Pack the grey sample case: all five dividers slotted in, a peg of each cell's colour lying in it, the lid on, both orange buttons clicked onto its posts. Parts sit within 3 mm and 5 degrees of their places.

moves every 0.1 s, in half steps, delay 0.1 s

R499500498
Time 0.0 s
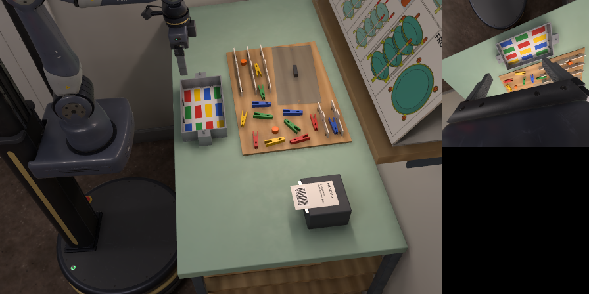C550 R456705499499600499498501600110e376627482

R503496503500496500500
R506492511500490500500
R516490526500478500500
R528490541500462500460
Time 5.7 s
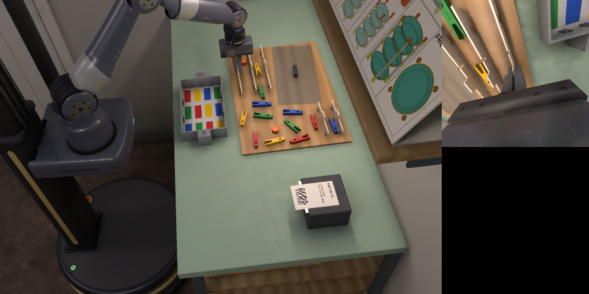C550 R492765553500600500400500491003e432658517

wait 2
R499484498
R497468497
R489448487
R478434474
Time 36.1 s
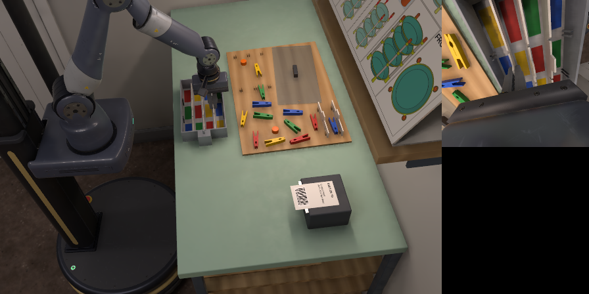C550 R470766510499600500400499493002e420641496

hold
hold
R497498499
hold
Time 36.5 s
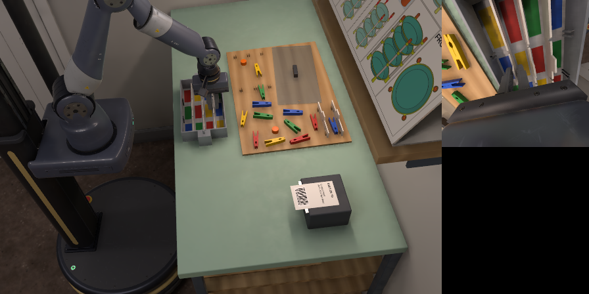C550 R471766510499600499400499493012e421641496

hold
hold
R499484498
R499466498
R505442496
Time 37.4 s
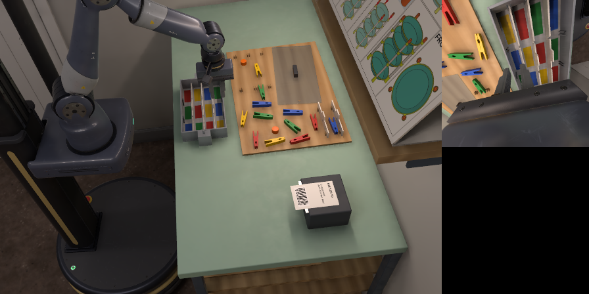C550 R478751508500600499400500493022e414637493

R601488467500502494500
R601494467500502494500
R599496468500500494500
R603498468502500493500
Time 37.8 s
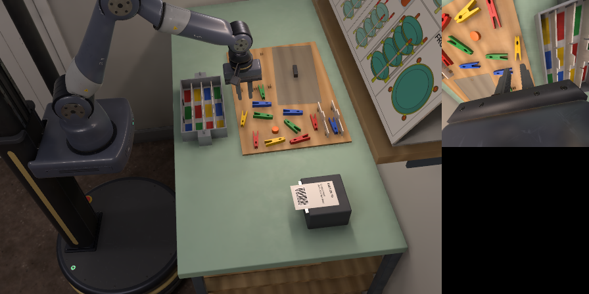C550 R501749501504600499400504494022e426644490

R602498469502502493500
R601498467500502494500
R599498468500502494500
R600498470502502493500
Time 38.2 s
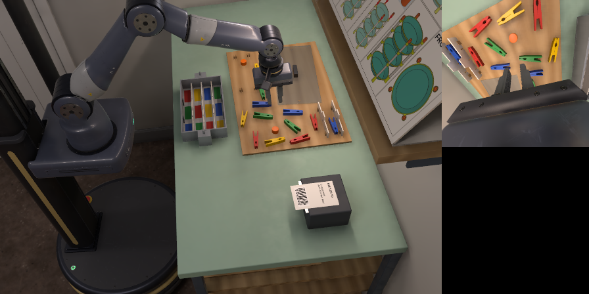C550 R523749494508600500400508495022e439655488

R600500470502500493500
R595502469499500492500
R586506473500502494500
R563508481500502496500
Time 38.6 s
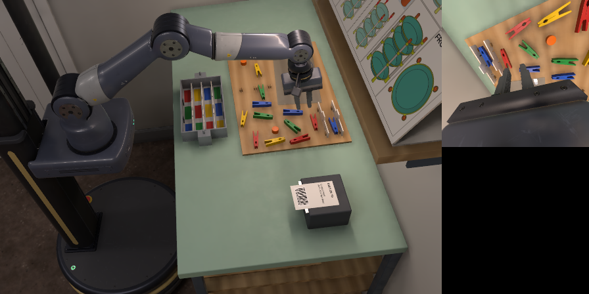C550 R545749488512599500401512496022e453673485

R534512488500500496500
R513504495
hold
hold
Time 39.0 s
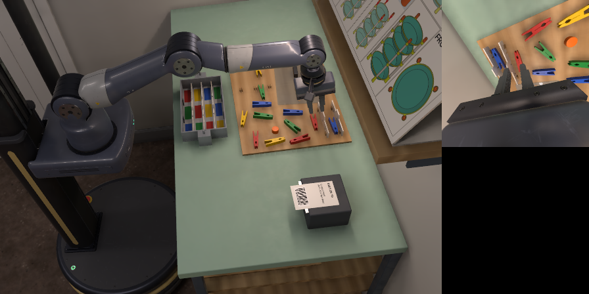C550 R552751486514599500401514497022e459687483

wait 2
B501499501
B506493507
B514483516
B520476522
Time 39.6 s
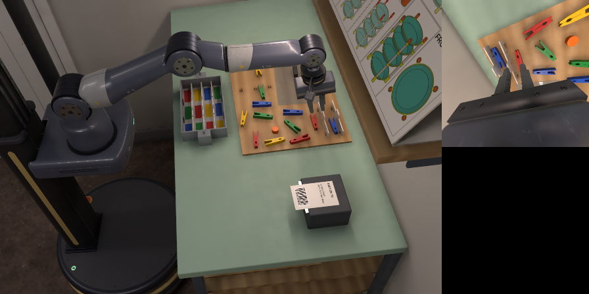C550 R553751487514599500401514496022e460687483

B519478520
B510488511
R495496504
hold
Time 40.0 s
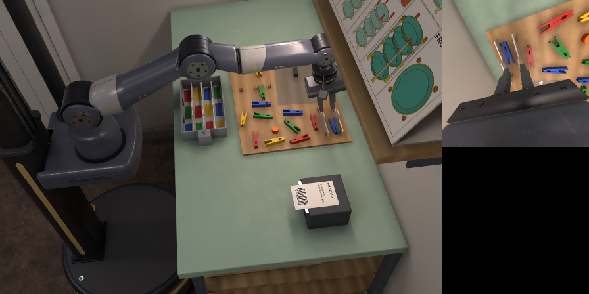C550 R560752488514599501401514491022e467687480

hold
hold
hold
hold
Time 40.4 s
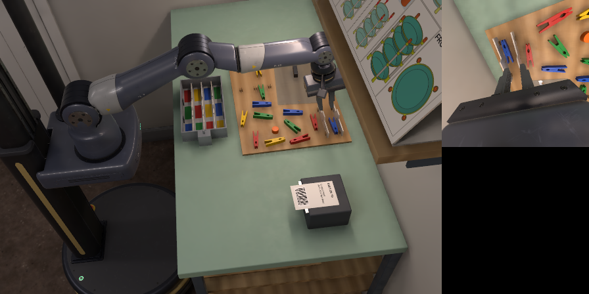C550 R559751489514599501401514490022e467687481

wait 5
R496508500
R496522500
R496534500500502500500
R496542501
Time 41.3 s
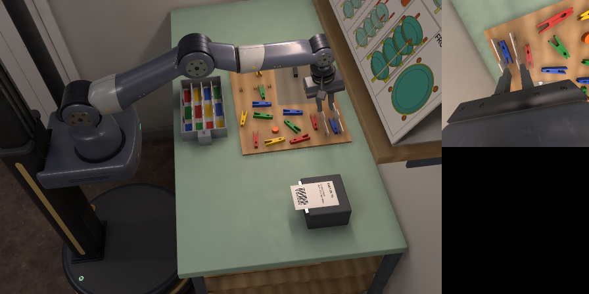C550 R559754489514599501401514490022e467686481

R496536501
R497524499
R499510498
hold
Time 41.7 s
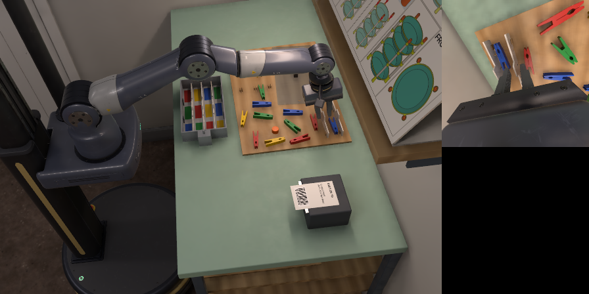C550 R559761489514599501401514491022e467688481

hold
R497498499500500500497
hold
R497498499500500500497
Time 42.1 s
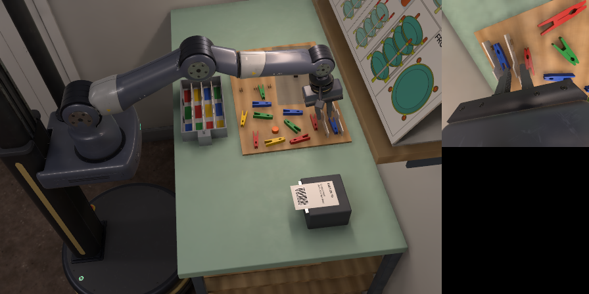C550 R559762489514599501401514491019e468689481

hold
R497498499500500500497
hold
R497498499500500500497
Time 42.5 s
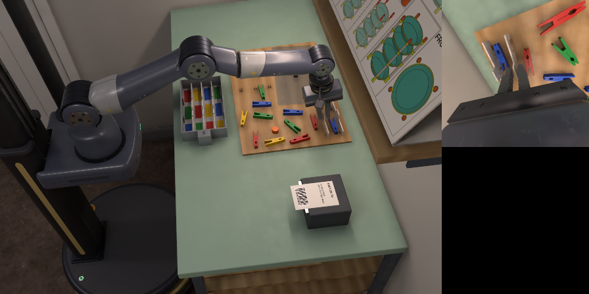C550 R559762489514599501401514491013e468688481

hold
R497498499500500500497
hold
R500498500500500500497
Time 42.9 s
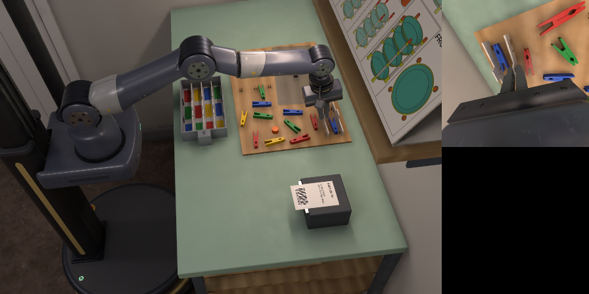C550 R559762489514599501401514491005e467688481

hold
hold
hold
hold
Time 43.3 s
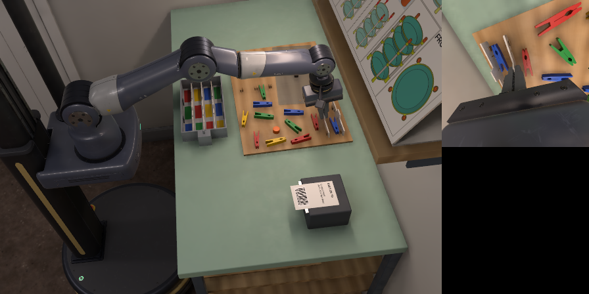C550 R559762489513599501401513491002e468689481

R499498498501500497507
R499494498
R499480498
R494462500500504500500
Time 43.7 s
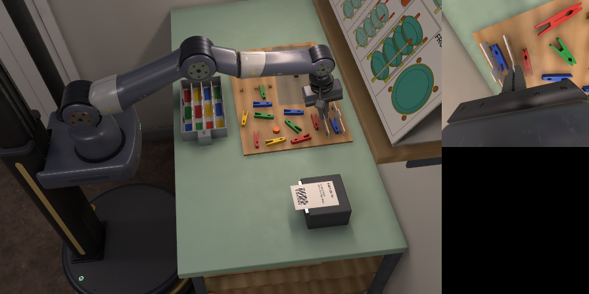C550 R559762489513599501401513491002e468689481

R474442503499514498507
R448444504498524501500
R427458505500532504500
R413476506500540506500
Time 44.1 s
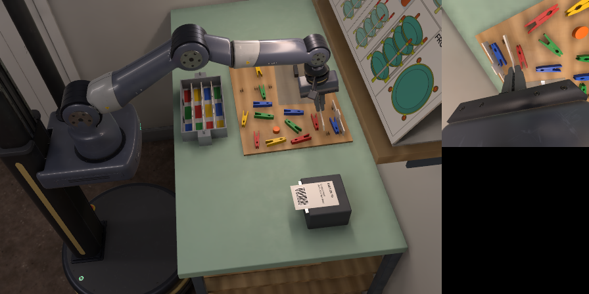C550 R555754489514599500401514498002e463677481

R409488508500542504500
R407492509498542505500
R407496509498542507500
R407498509500542506500
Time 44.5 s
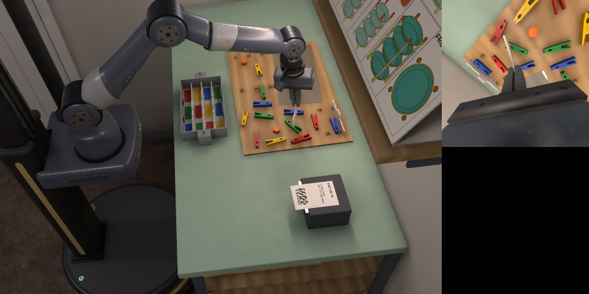C550 R534749491510599495405511531002e450659483

R407498509502542506500
R409496508502542506500
R410496510500542506500
R410498510500542506500
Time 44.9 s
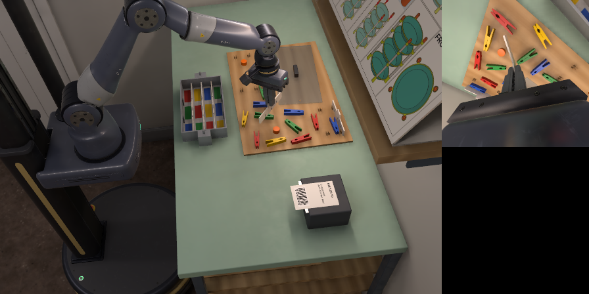C550 R514749493505600493420508559002e439648484

R408498510502544506500
R410498510504542505500
R410498510503542503500
R410498510502542506500
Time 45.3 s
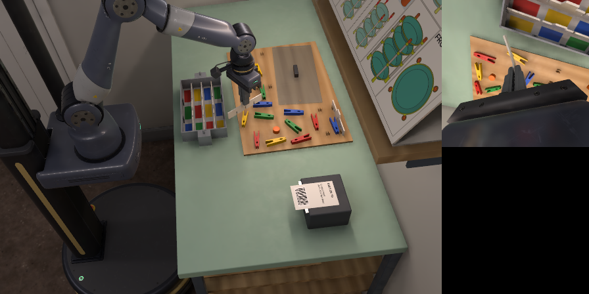C550 R495748496499600493443505582002e428640484

R411496512502542506500
R411498512504542505500
R414500510503540503500
R422500509503536503500
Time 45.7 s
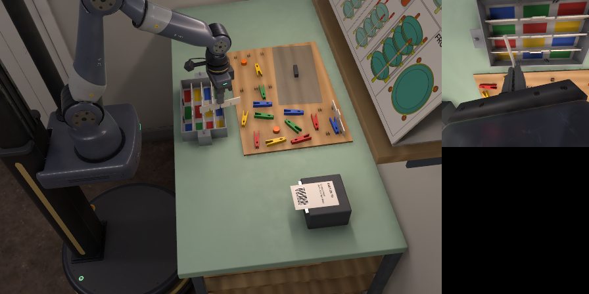C550 R475748499495600496472502596002e416634483

R441500507503528503500
R463502503503516501500
R483502500501508502500
hold
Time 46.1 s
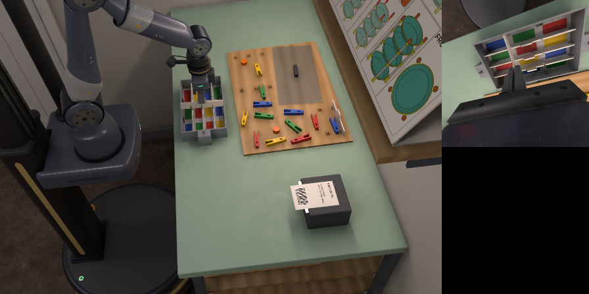C550 R462749500493600499492500600002e408631482

hold
hold
hold
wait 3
R500500500500500500490
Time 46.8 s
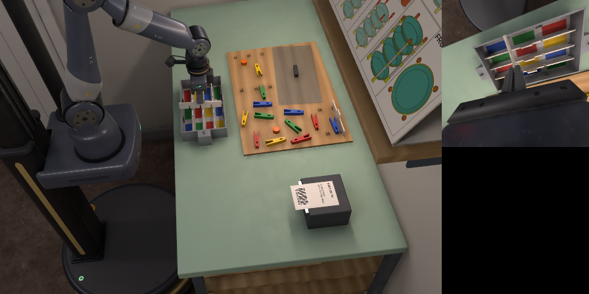C550 R462749500492600499494500600002e408631482

R501504497
R502508495500498500500
R502508495
R503508497
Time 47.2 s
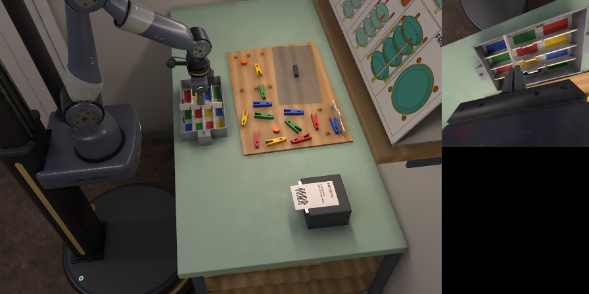C550 R462750500492600499493500600002e409631482

R501510497
R499510498
R501506497
R504502499
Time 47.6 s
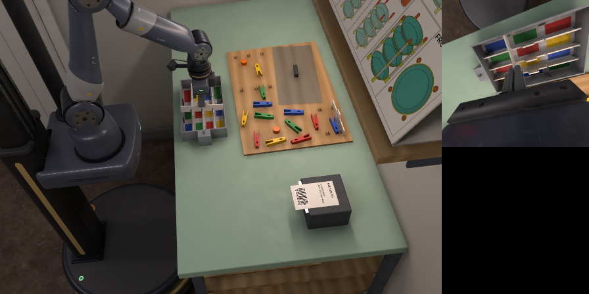C550 R462752500492600499493500600002e411632483

R504500500
R504500500
R502502499500500496500
R502504499502500493500
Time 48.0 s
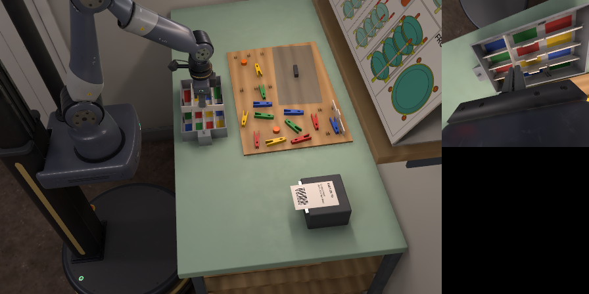C550 R463752500492600499493500600002e412632483

R502506499501500491500
R500506500501500491500
R499508498501500491500
R499510498
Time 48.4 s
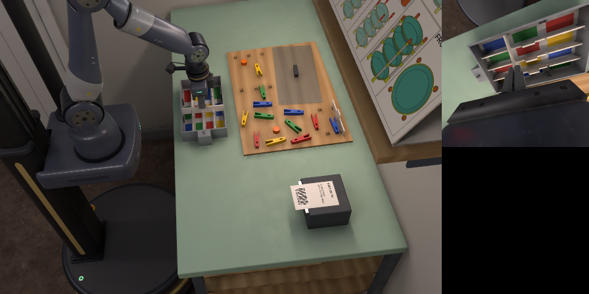C550 R463754500498600500493500600002e410632483

R499510498
R499510498
R499510498
R500510500
